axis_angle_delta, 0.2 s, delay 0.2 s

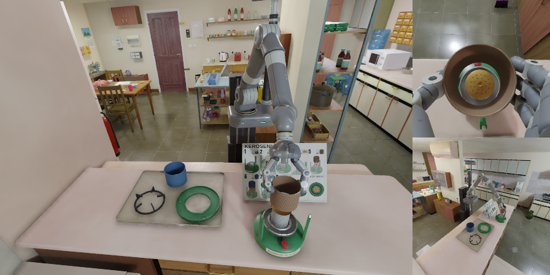R 724 52 1202, 62 -8 -78, -13 -99 0, 96, tips 0 -63 176, 30 51 178, 0 57 178, -30 52 178. Base. Camera 1284 -190 1761, -86 -6 -51, -3 100 -7

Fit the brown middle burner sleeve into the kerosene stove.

position: 0.0 -0.2 -5.8; rotation: -0.48 -0.87 0.06 0.5; gripper: 8.1; thumb: 0.0 1.8 0.0; index: 0.0 -1.1 -0.1; middle: 0.0 -0.9 0.0; ring: 0.0 -1.1 -0.1
base: 0.0 0.0 0.0
